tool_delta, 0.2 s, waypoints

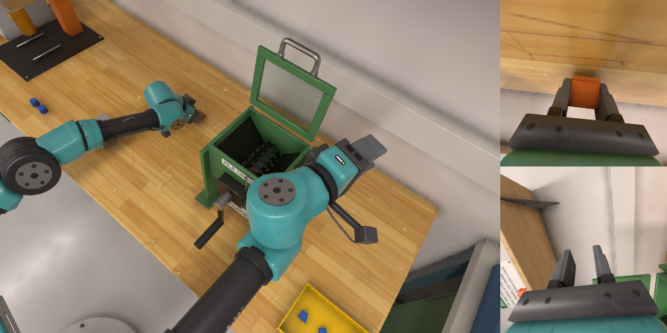R 219 401 272, 83 5 56, -4 100 -2, 32. L -147 845 720, 43 82 39, -68 0 73, 39. Camera 879, 5 86 51, 100 -6 0

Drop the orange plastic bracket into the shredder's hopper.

R500499499 L478484457501499500461
